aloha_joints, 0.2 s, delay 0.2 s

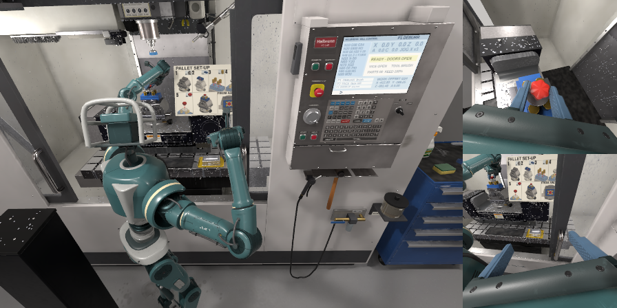R joints 104 77 -42 118 -54 72 -5, 335 -210 1452, 52 76 -40, 85 -50 17, 110. L joints -29 147 15 45 -89 103 81, 420 627 1446, -23 73 -65, 95 31 0, 39. Torso joints 491. Base. Camera -171 -826 1886, 55 63 -55, 74 -67 -3
[-0.507, 2.557, 0.263, 0.793, -1.558, 1.794, 1.408, 0.35, 1.810, 1.343, -0.730, 2.057, -0.935, 1.262, -0.094, 1.00, 0.491, 0.000, 0.000, 0.000]

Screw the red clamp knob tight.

[-0.141, 2.341, 0.280, 1.238, -1.676, 1.565, 1.182, 0.22, 1.811, 1.342, -0.730, 2.062, -0.936, 1.260, -0.091, 1.00, 0.492, 0.000, 0.000, 0.000]
